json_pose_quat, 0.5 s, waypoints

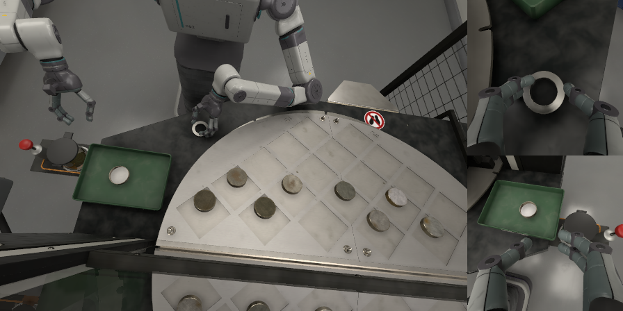R 595 -350 171, 57 16 -80, 25 -97 -2, 41, tips 0 -30 145, 12 29 146, -12 28 146. L 503 15 19, 48 -37 -80, -70 -71 -9, 53, tips 0 37 145, 12 -24 144, -12 -41 146. Camera 895 101 880, -32 7 -94, -10 99 11
{"right": {"position": [0.595, -0.350, 0.171], "rotation": [0.049, -0.942, -0.115, -0.311], "gripper": 0.041, "thumb": [0.000, -0.030, 0.145], "index": [0.012, 0.029, 0.146], "middle": [-0.012, 0.028, 0.146]}, "left": {"position": [0.503, 0.015, 0.019], "rotation": [0.078, 0.871, -0.373, 0.310], "gripper": 0.053, "thumb": [0.000, 0.037, 0.145], "index": [0.012, -0.024, 0.144], "middle": [-0.012, -0.041, 0.146]}}

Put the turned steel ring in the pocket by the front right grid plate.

{"right": {"position": [0.578, -0.357, 0.183], "rotation": [0.044, -0.932, -0.120, -0.339], "gripper": 0.048, "thumb": [0.000, -0.033, 0.145], "index": [0.012, 0.032, 0.146], "middle": [-0.012, 0.032, 0.146]}, "left": {"position": [0.504, 0.016, 0.018], "rotation": [0.077, 0.872, -0.373, 0.309], "gripper": 0.029, "thumb": [0.000, 0.007, 0.137], "index": [0.012, -0.010, 0.142], "middle": [-0.012, -0.006, 0.139]}}
